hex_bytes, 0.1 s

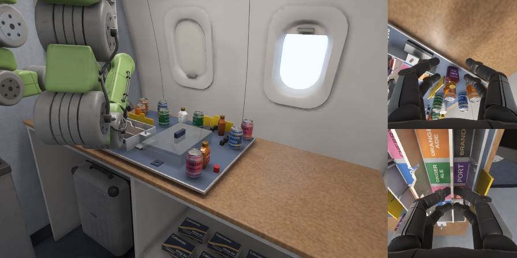R -310 350 850, -24 96 15, -53 0 -85, 2, tips 18 -9 146, 18 9 147, -18 9 147, -18 -9 147. L -437 292 1082, 18 98 1, -4 0 100, 49, tips 18 33 146, 18 -33 146, -18 -33 146, -18 33 146. Base. Camera 435, 2 38 93, 100 -5 0

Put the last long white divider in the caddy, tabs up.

800800800800800800F4F8007F180080080D80180080E8018008008008008008008008008009AD800800800800800800800800800800800800800800800
